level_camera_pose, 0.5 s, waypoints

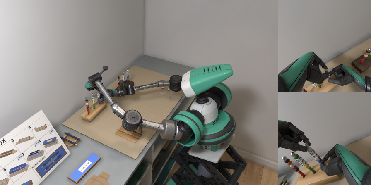R -262 1015 1318, -71 36 -60, -65 -1 76, 0, tips 16 36 124, 16 55 125, 7 45 63, -10 43 56, -22 42 51. L -269 920 1311, 26 91 31, 77 0 -63, 1, tips 15 -35 124, 16 -57 125, 7 -44 64, -10 -41 57, -21 -40 52. Base. Camera 1092, 0 58 81, 100 -1 0
R434754579429536440435499576000t500500500i500500500m500500500r500500500l500500500 L433730578526591531577500437001t500500500i500500500m500500500r500500500l500500500 B500500500

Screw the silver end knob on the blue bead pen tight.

Rt502517494i503483493 L432730578526591532578500437000t501489496i502510496r500499499
